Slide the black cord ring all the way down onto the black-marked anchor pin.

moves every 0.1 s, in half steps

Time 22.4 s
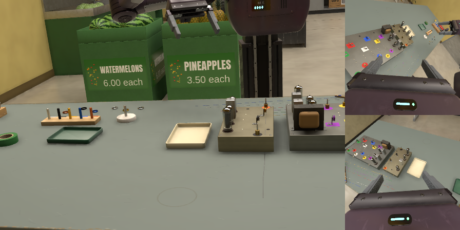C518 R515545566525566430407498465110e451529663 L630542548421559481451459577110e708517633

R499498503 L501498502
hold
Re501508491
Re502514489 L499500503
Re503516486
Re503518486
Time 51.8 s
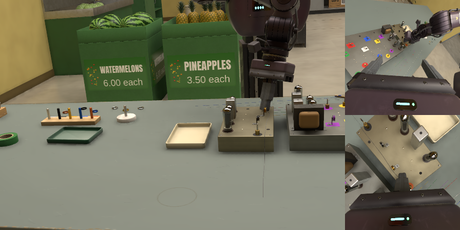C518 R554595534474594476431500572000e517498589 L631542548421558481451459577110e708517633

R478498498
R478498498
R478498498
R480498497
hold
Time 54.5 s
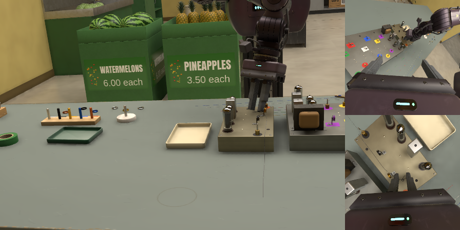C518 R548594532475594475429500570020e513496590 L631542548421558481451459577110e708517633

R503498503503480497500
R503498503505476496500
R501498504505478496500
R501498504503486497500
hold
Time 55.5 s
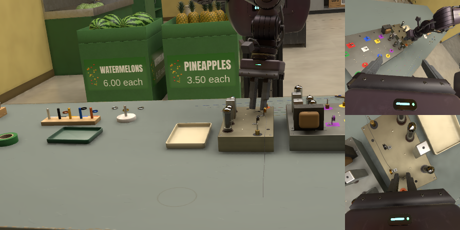C518 R550594533482595475417500556020e509495591 L631542548421559481451459577110e708517633

hold
R498500501500500500480
hold
hold
hold
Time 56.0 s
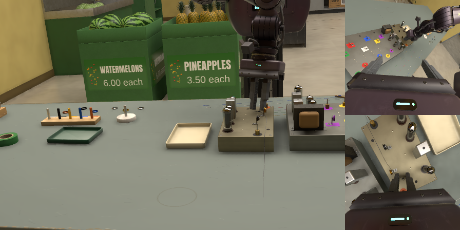C518 R550594532482595475417499556010e509495591 L631542548421559481451459577110e708517633

hold
hold
hold
R497502503
R497504503
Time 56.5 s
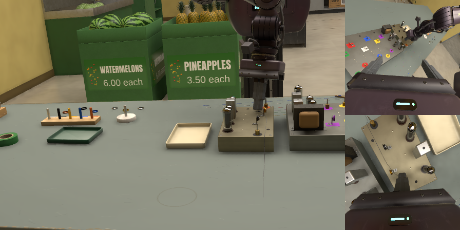C518 R550595532482595475417499556000e509495591 L631542548421558481451459577110e708517633

hold
hold
hold
hold
hold
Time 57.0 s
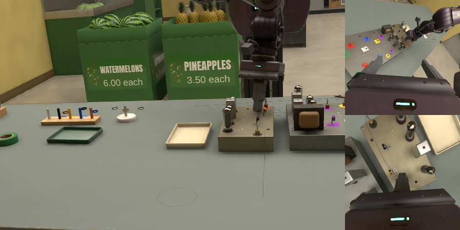C518 R549595533482595475417499556000e509495591 L631542548421558481451459577110e708517633

R499500503
R499502503
R499504503
R498504501
hold
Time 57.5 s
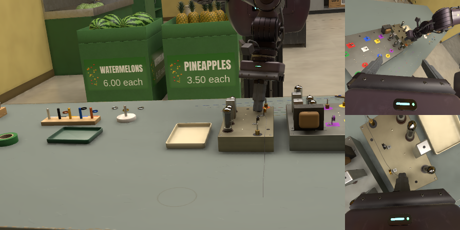C518 R550595533482595475417499556000e509495591 L631542548421558481451459577110e708517633

hold
hold
hold
hold
R497502503
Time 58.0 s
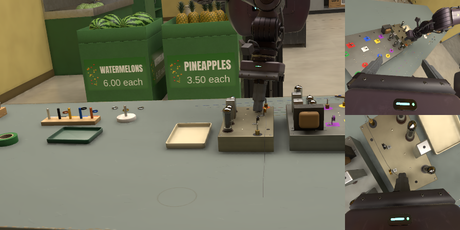C518 R550595533482595475417499556000e510496590 L631542548421558481451459577110e708517633

hold
hold
hold
hold
R499502503
hold
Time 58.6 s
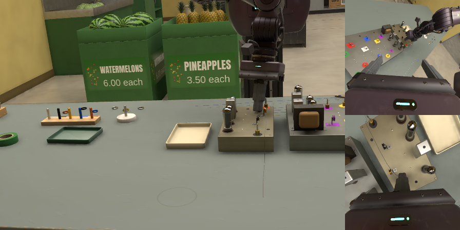C518 R550595533482595475417499556000e509495591 L631542548421558481451459577110e708517633

hold
hold
R500502506
R504502511
R508502516
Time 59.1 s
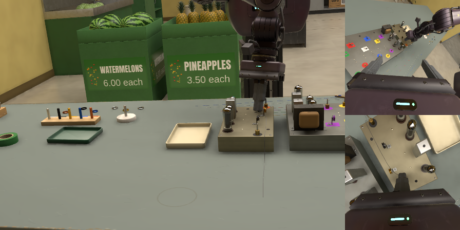C518 R550595533482595474417499556000e509495591 L631542548421559481451459577110e708517633

R509502518
R506502517
R506504515
hold
hold
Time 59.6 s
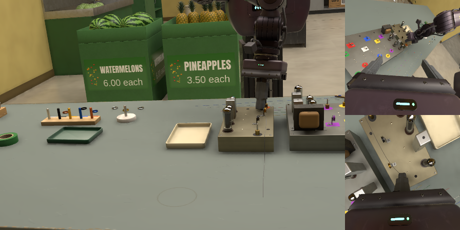C518 R552595536482595474417500556000e510495591 L631542548421558481451459577110e708517633

hold
R500496504501500497522
R500492506503500497500
R501492504510502492500
R501494504520502484500
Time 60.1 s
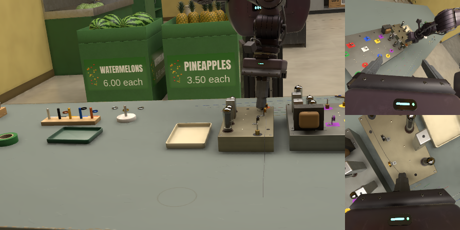C518 R553594537485596478418500557000e508495591 L631542548421558481451459577110e708517633

R500496506525500482500
R500496506523498483500
R502498506515500488500
hold
hold
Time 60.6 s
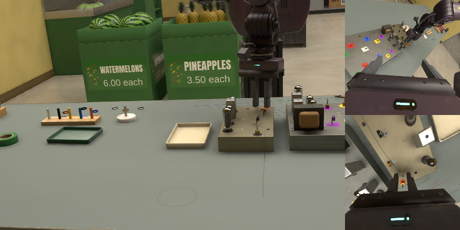C518 R553594538497600494418501557022e506497591 L630542548421559481451459577110e708517633

hold
R500504504504506499490
R501508508507512495500
R501510508507516495500
R502508506507516495500
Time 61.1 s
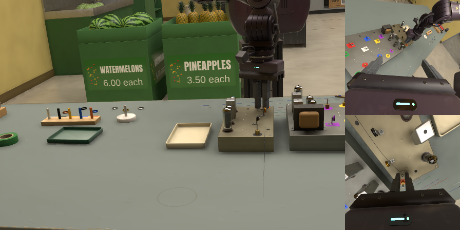C518 R554596538499600498422500563012e506499590 L631542548421559481451459577110e708517633

R502504506
hold
hold
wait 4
R496502501
R496504501
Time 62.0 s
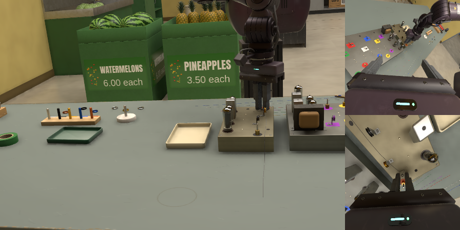C518 R554596539500600500425500566012e506500590 L631542548421558481451459577110e708517633

R496504501
hold
hold
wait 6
R498504501500502500488
hold
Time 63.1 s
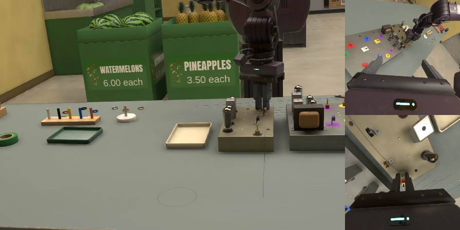C518 R554596539500600500425500566012e506500590 L631542548421558481451459577110e708517633

hold
R497504503
hold
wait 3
R497504503500500500509
hold
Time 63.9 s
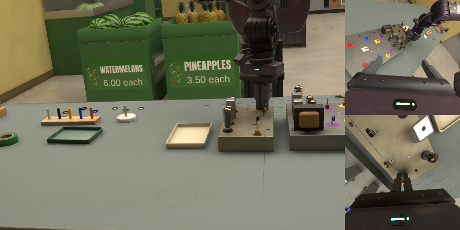C518 R554596539500600500425500566007e506500590 L631542548421558481451459577110e708517633

hold
hold
hold
R497504503500500500509
hold
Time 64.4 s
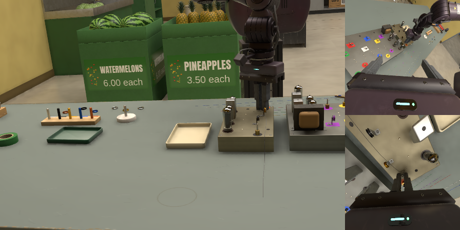C518 R554596539500600500425500566008e506500590 L631542548421558481451459577110e708517633

hold
R499498503
R499494503
R499488503
R498484505
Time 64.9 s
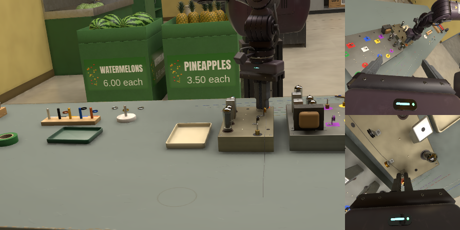C518 R554595539500600500425500566008e506500590 L630542548421559481451459577110e708517633

R498484505
R499484503
R499482503
R499480503
R498478501
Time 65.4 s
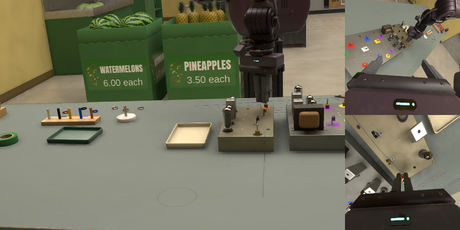C518 R554590539500600500425500566008e506498591 L631542548421558481451459577110e708517633

R498476501
R497476499
R496478495
R495480487498498501500
R494482479496496501500
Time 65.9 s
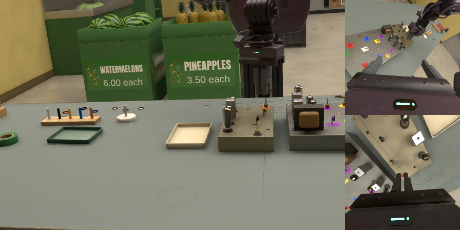C518 R554584536499600499424500566008e506495591 L631542548421559481451459577110e708517633

R496490472489490506500
R499496468483484511500
R500498466478480515500
R501498463476478516500
R501500463475478514500
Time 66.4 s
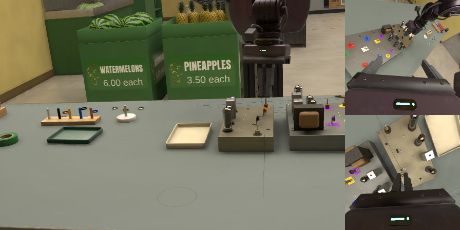C518 R554584527491598483416501554008e512493591 L631542548421558481451459577110e708517633

R501500463475478514500
R493500460475478514500
R486498456475478512500e507492502
R477498451474478510500e492502501
R469498447474480510497e476520498
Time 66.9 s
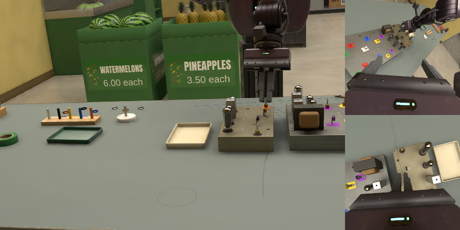C518 R551584513485589456405500532007e512491591 L631542548421558481451459577110e708517633

R465502447475482507500e470532494
R474502459481488505500e475528497
R487500483
hold
hold
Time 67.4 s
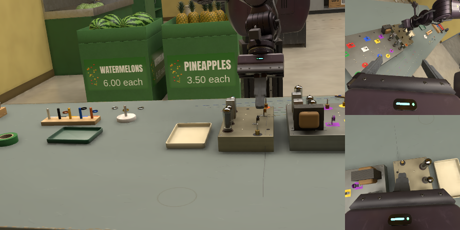C518 R547584506486583446403500526000e507496591 L631542548421558481451459577110e708517633

hold
hold
hold
hold
hold
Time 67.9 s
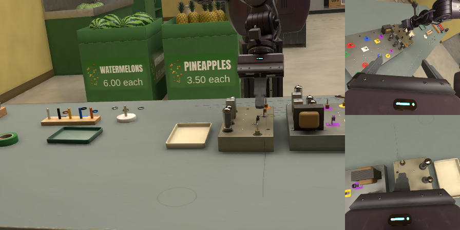C518 R547584506486583446403500526000e507496591 L630542548421559481451459577110e708517633

hold
hold
hold
R504502518506498498540
R509504535512498498500
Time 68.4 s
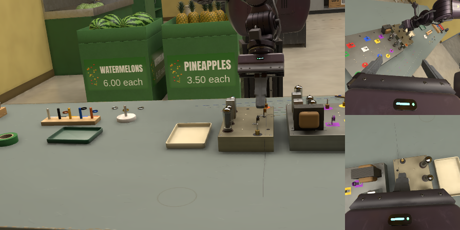C518 R547585508487584447403500525000e507496591 L631542548421559481451459577110e708517633

R512504549516498496500
R517504558519498495500
R517506558521498494500
R515506552519498495500
R512504543516498496500
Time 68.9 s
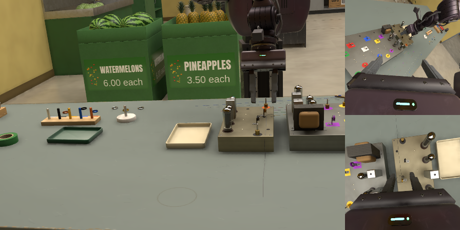C518 R552586522492593463403500523040e505495592 L631542548421558481451459577110e708517633

R507502529510500498500
R503500518
R501500508502500499500
hold
hold
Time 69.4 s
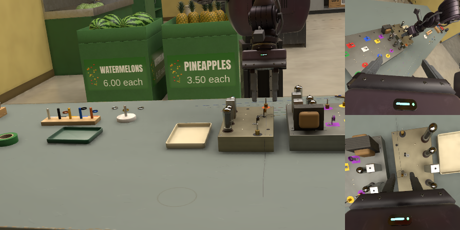C518 R553587525492594467403500523040e504495592 L631542548421559481451459577110e708517633

R495500498505512496460
R493502492511524494500
R492504490514528492500
R495504491514528492500
R493502492514530492500
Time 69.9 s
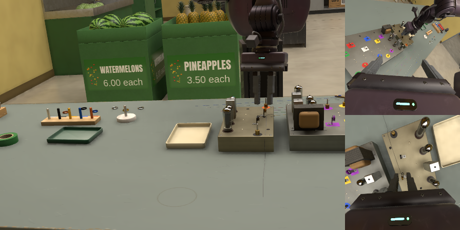C518 R552588523491597479411502545015e509498590 L631542548421559481451459577110e708517633

R493500492512530493500
R493502492512530493500
R493502492512528493500
R493504494512524493500
R496506495511522494500
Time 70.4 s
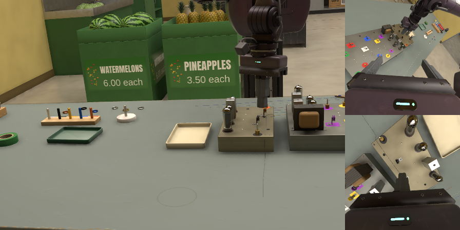C518 R551589520494599492424500565000e517503587 L631542548421559481451459577110e708517633

R496512500505514496500
R498516505
R497516508
R499518509500500500500
R498518507
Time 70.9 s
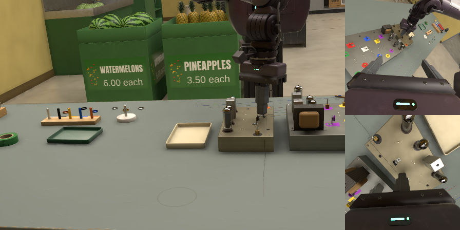C518 R551594520495600495428500570000e518506587 L630542548421559481451459577110e708517633

R498516505
R498508505
hold
hold
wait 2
R499502503
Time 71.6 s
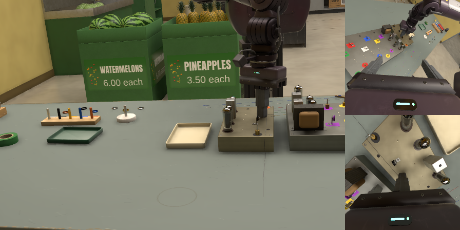C518 R551595521495600495428500570000e517507587 L631542548421559481451459577110e708517633

hold
hold
R497500503
hold
R497502503
hold
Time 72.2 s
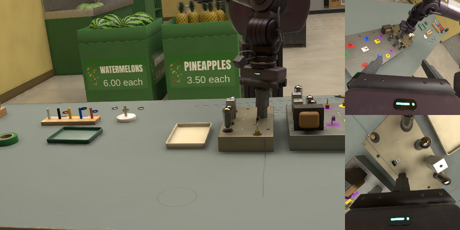C518 R551596521495600495428500570000e518507587 L631542548421559481451459577110e708517633

hold
hold
R497504503
hold
R497502503
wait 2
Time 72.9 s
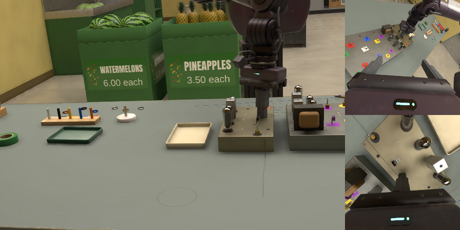C518 R551596521495600495428500570000e518507587 L631542548421558481451459577110e708517633

R496502501498492501500
R495502498497480503500
R492502495495470504500
R490502495493466505500
R487502494493466505500
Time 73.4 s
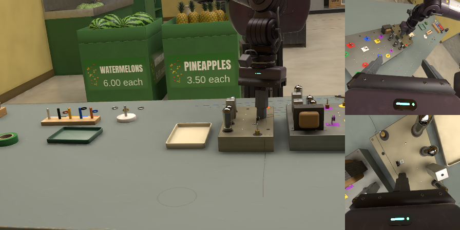C518 R550596519494599490414500551000e516506587 L631542548421558481451459577110e708517633

R486502497493468503500
R489498500494468502500
R485500501494470502500
R487500500494470502500
R485500501494470502500
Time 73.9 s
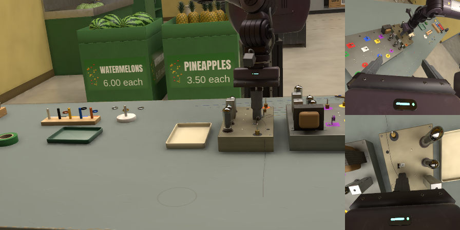C518 R547596518496598483403500524000e510503588 L631542548421558481451459577110e708517633

R488502502496470500500
R485502501496472500500
R486502503496478501500
hold
hold
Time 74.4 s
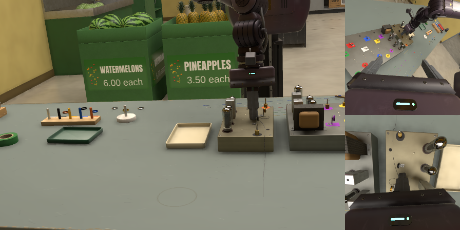C518 R545596518499598479400500505000e505501590 L631542548421558481451459577110e708517633

R496504501
hold
hold
hold
hold
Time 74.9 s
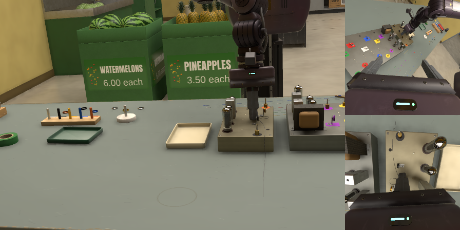C518 R545596518499598480400500506000e505502590 L631542548421558481451459577110e708517633

hold
R497496503500502500512
R497492503500504500500
R499492503501516497500
R500494504503528497500
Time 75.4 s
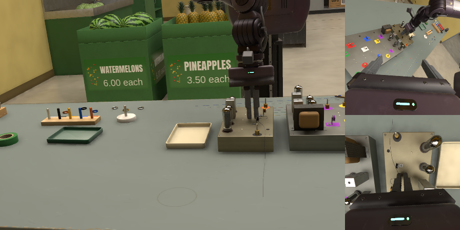C518 R544595519498598481401501514012e505501590 L630542548421559481451459577110e708517633

R498496505503534497500
R497496503503536497500
R497498503505536496500
R498498505505538496500
R498500505505538496500
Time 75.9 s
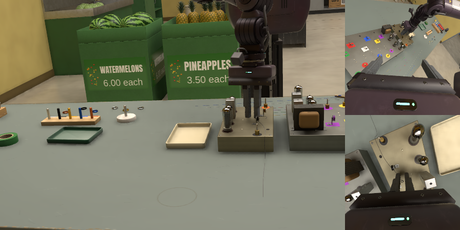C518 R544595519496599486412503547012e507504589 L631542548421559481451459577110e708517633

R498498505502536495500
R496498506503536497500
R496498506505538496500
R498500505505538496500
R498500505505536496500
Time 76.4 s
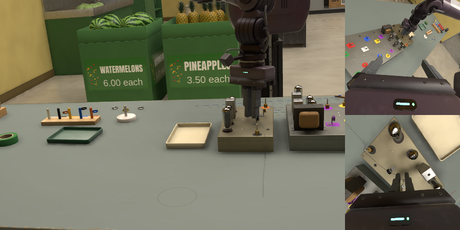C518 R544595520495600491434503575012e510507588 L631542548421559481451459577110e708517633

R498498505504536494500e518496497
R496498506503536497500
R498496505503536497500
R498498507504538494500e514504497
R498500505505538496500
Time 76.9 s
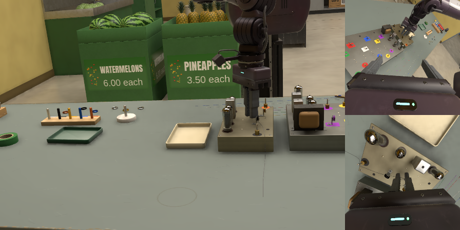C518 R544594521497600497465502594012e512506587 L631542548421558481451459577110e708517633

R498498505503536497500
R498500507505536496500e512504498
R498498505505532496500
R500498504501520497500e516496498
R498500505
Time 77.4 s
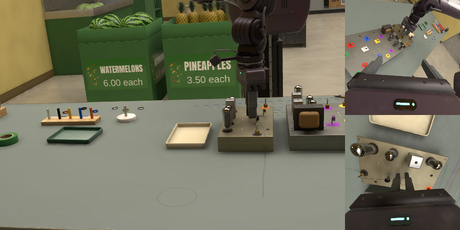C518 R544595521500600500490500600012e514506587 L631542548421559481451459577110e708517633

hold
hold
hold
hold
hold
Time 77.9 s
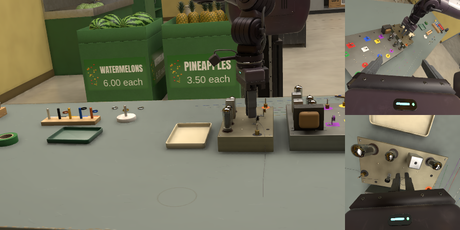C518 R544594521500600500491500600012e514506587 L631542548421558481451459577110e708517633

hold
hold
hold
hold
hold
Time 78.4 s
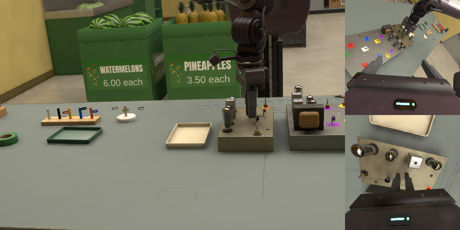C518 R544594521500600500491500600012e514506587 L631542548421559481451459577110e708517633

hold
hold
hold
hold
hold
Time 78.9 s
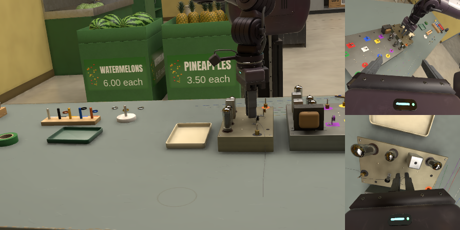C518 R544594521500600500491500600012e514506587 L631542548421559481451459577110e708517633

hold
hold
hold
hold
hold
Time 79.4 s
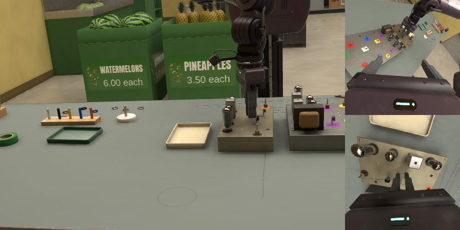C518 R544594521500600500491500600012e514506587 L631542548421559481451459577110e708517633

hold
hold
hold
R499498503500500500524
hold
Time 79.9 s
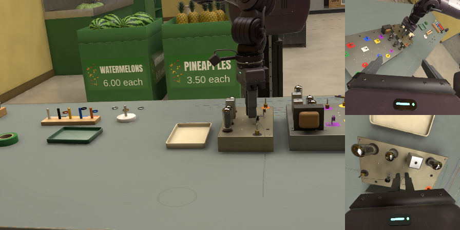C518 R544594521500600500491500600012e514506587 L631542548421559481451459577110e708517633

hold
hold
hold
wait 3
R497500503500500500464
hold
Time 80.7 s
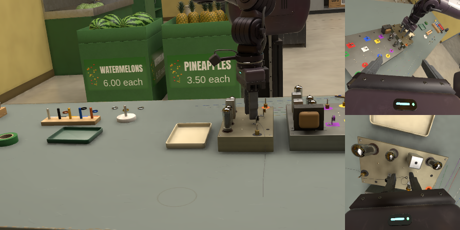C518 R544594521500600500491500600036e514506587 L631542548421559481451459577110e708517633

hold
hold
hold
hold
hold
hold
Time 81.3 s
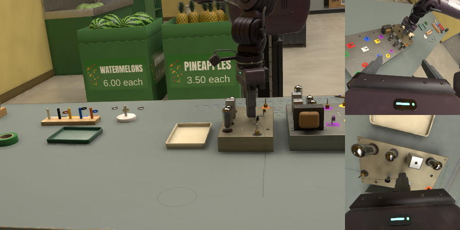C518 R544595521500600500491500600000e514506587 L631542548421559481451459577110e708517633

R500498504500492500500
R500498504500470500500
R497498503500446500500
R497498503500424500500
R499498503499408498500
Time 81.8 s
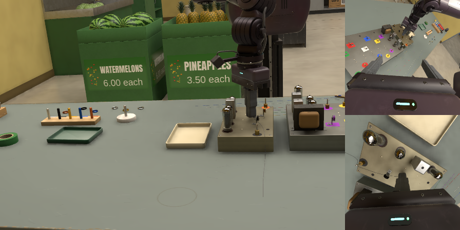C518 R544594521499600500454500589000e515504588 L631542548421559481451459577110e708517633

R499498503500402500500
R497498503500402500500e515492499
R497498503500408500500e506504498
R497500503496422500500
R501500504489444500500
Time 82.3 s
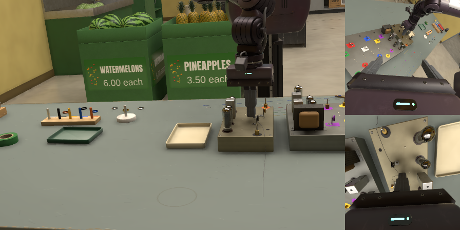C518 R544594521500600499402500522000e514501588 L631542548421559481451459577110e708517633

R504498505485464499500
R504496505482472498500
R504498505482472498500
R503498503480472499500e461502510
R505498502480472499500e460512509
